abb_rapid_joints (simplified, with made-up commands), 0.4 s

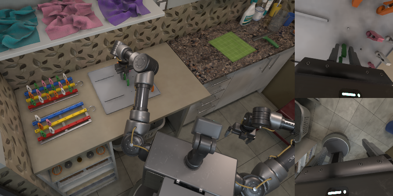R joints 113 40 -95 138 -84 19 -172, 386 -244 882, 0 0 -100, 0 -100 0, 110. L joints 118 7 119 74 66 36 -125, 558 527 893, 0 0 -100, 73 -68 0, 30. Torso joints 573. Base. Camera -297 114 1977, 56 16 -81, 34 -94 6
T_ROB_R: MoveAbsJ [113.2,40.3,-94.8,137.7,-83.7,19.4,-172.2], v10, fine, tool0;
T_ROB_R: g_MoveTo 110.0;
T_ROB_L: MoveAbsJ [118.4,7.2,118.8,74.1,66.0,35.9,-124.6], v10, fine, tool0;
T_ROB_L: g_MoveTo 30.0;
Set_torso [572.7];
Set_base [0.0,0.0,0.0];

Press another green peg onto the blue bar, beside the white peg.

T_ROB_L: g_MoveTo 0.0;
